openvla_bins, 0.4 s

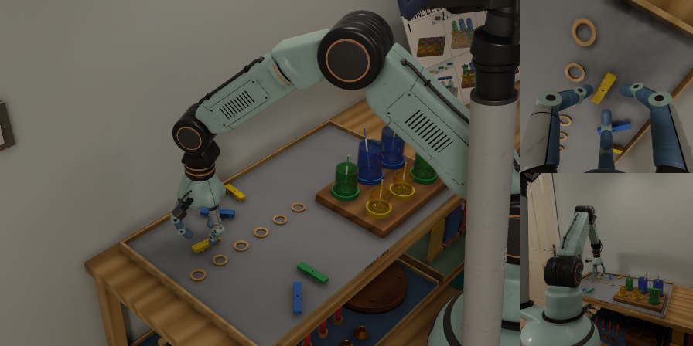R -116 121 1377, 0 81 59, -60 -47 65, 46, tips 0 -31 147, 27 15 147, -27 15 147. Base. Camera 948, -1 -81 -58

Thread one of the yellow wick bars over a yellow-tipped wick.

129 139 134 128 129 129 57 128 134 128 123 125 128 134 125 128 128 128 128
